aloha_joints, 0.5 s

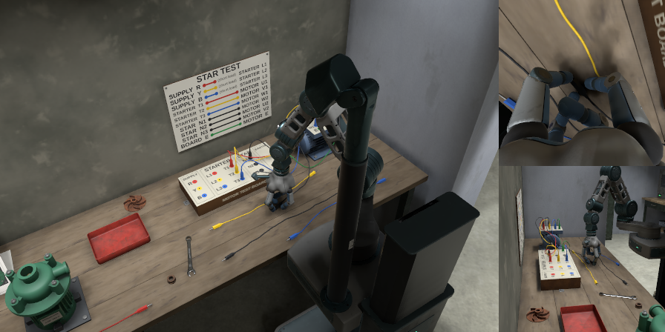R joints 41 -65 28 132 -5 19 101, 439 37 780, -2 8 -100, 26 -96 -9, 0, tips 0 -35 159, 20 0 157, 0 -24 98, -20 0 157. Torso joints 570. Base. Camera -532 624 2006, 67 -32 -67, -49 -87 -7
[0.710, -1.130, 0.490, 2.300, -0.091, 0.338, 1.763, 0.00, 0.000, -0.035, 0.159, 0.020, 0.000, 0.157, 0.000, -0.024, 0.098, -0.020, 0.000, 0.157, 0.570, 0.000, 0.000, 0.000]

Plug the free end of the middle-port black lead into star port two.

[0.702, -1.135, 0.500, 2.301, -0.076, 0.330, 1.770, 0.00, 0.000, -0.039, 0.159, 0.013, 0.000, 0.157, 0.000, -0.024, 0.098, -0.008, 0.000, 0.153, 0.570, 0.000, 0.000, 0.000]
